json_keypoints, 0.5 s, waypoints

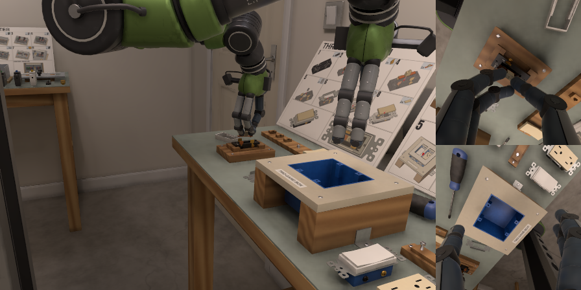R 461 -359 178, -1 0 -100, -77 -64 1, 126, tips 0 -75 146, 12 74 147, -12 74 147. L 464 -3 66, -10 -3 -100, 85 51 -10, 0, tips 0 11 145, 12 -11 147, -12 2 139. Base. Camera 80 -762 310, 35 88 -32, 93 -37 2
{"right": {"points": [461.8, -359.4, 297.7, 516.6, -312.2, 177.2, 404.8, -406.2, 178.1], "thumb": [0.0, -74.9, 145.6], "index": [11.5, 73.7, 146.7], "middle": [-11.5, 73.7, 146.7]}, "left": {"points": [475.6, 0.8, 185.3, 472.7, 2.4, 64.9, 455.6, -7.8, 66.8], "thumb": [0.0, 11.4, 145.1], "index": [11.5, -11.2, 146.7], "middle": [-11.5, 2.2, 139.1]}, "base": [0.0, 0.0, 0.000]}

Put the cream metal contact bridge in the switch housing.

{"right": {"points": [461.8, -359.6, 297.6, 516.6, -312.4, 177.1, 404.8, -406.4, 178.0], "thumb": [0.0, -74.8, 145.6], "index": [11.5, 73.6, 146.8], "middle": [-11.5, 73.6, 146.8]}, "left": {"points": [476.0, 0.4, 177.8, 472.9, 1.1, 57.4, 455.7, -9.0, 59.4], "thumb": [0.0, 7.5, 143.7], "index": [11.5, -6.2, 145.0], "middle": [-11.5, 2.5, 138.9]}, "base": [-0.1, -0.1, 0.000]}
